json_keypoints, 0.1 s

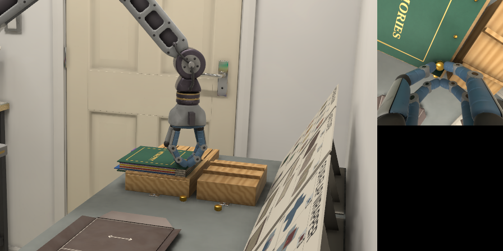R 484 -562 910, 0 0 -100, 49 -87 0, 12, tips 18 -14 146, 18 14 147, -18 5 143, -18 -6 143. Camera -889 -939 1304, 94 26 -21, 27 -96 4
{"arm": {"points": [483.7, -561.2, 1030.4, 475.7, -547.8, 910.3, 491.4, -575.8, 910.5], "thumb": [18.2, -14.1, 145.9], "index": [18.4, 14.0, 146.6], "middle": [-18.4, 5.3, 143.1], "ring": [-18.4, -6.5, 143.3]}}

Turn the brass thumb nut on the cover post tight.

{"arm": {"points": [482.1, -552.3, 1030.4, 481.7, -542.6, 910.4, 481.7, -562.8, 910.4], "thumb": [18.4, -4.5, 142.0], "index": [18.4, -2.7, 139.9], "middle": [-18.4, -1.8, 139.5], "ring": [-18.4, 0.9, 140.3]}}
